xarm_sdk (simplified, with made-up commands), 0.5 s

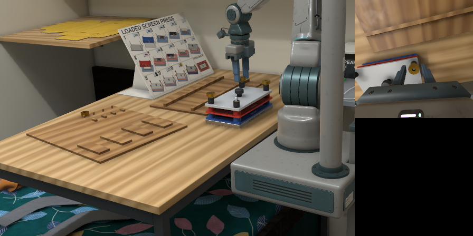R 426 -291 947, -1 -1 -100, -10 -99 1, 41. Base. Camera -539 1342 1461, 58 -75 -33, -80 -59 -7
arm.set_servo_cartesian([425.8, -290.6, 946.7, 179.6, 0.3, -6.0])
arm.set_gripper_position(317)
base.move(0.0, 0.0, 0.0)

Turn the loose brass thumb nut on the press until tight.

arm.set_servo_cartesian([425.4, -291.1, 946.8, 180.0, 0.8, 21.7])
base.move(-0.1, 0.0, 0.0)
